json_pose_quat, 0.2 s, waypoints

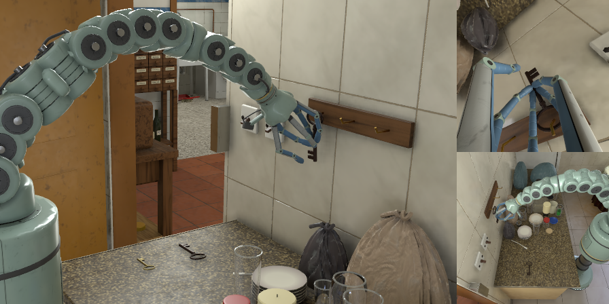R 817 -44 1255, 74 -4 -67, 68 4 74, 41, tips 0 -53 192, 6 -2 191, 8 11 190, -8 11 190, -6 -2 191. Camera -254 -1171 1654, 56 78 -27, 82 -58 3
{"arm": {"position": [0.817, -0.044, 1.255], "rotation": [0.303, 0.638, 0.656, 0.266], "gripper": 0.041, "thumb": [0.000, -0.053, 0.192], "index": [0.006, -0.002, 0.191], "middle": [0.008, 0.011, 0.190], "ring": [-0.008, 0.011, 0.190], "little": [-0.006, -0.002, 0.191]}}

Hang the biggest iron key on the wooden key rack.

{"arm": {"position": [0.817, -0.044, 1.256], "rotation": [0.304, 0.638, 0.655, 0.267], "gripper": 0.026, "thumb": [0.000, -0.054, 0.192], "middle": [0.001, 0.002, 0.185], "ring": [-0.001, 0.001, 0.185], "little": [-0.007, -0.002, 0.191]}}
